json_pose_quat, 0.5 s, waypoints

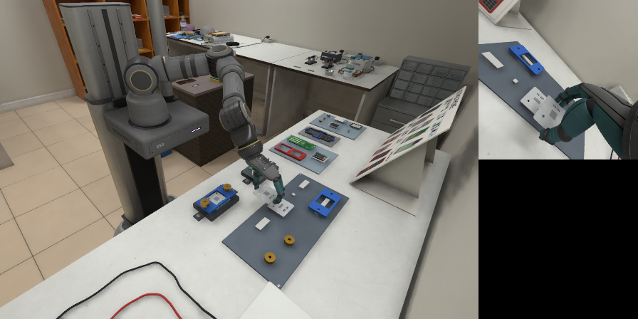R 581 17 864, 3 0 -100, 100 -3 3, 54, tips 13 6 104, 20 73 106, 5 73 105. Base. Camera 830 -397 1315, -52 62 -59, 74 67 4
{"arm": {"position": [0.581, 0.017, 0.864], "rotation": [0.009, 0.718, 0.696, 0.011], "gripper": 0.054, "thumb": [0.013, 0.006, 0.104], "index": [0.020, 0.073, 0.106], "middle": [0.005, 0.073, 0.105]}, "base": [0.000, 0.000, 0.000]}

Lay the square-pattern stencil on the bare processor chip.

{"arm": {"position": [0.505, 0.101, 0.864], "rotation": [0.003, 0.713, 0.701, 0.011], "gripper": 0.051, "thumb": [0.013, 0.008, 0.104], "index": [0.020, 0.072, 0.106], "middle": [0.005, 0.072, 0.105]}}
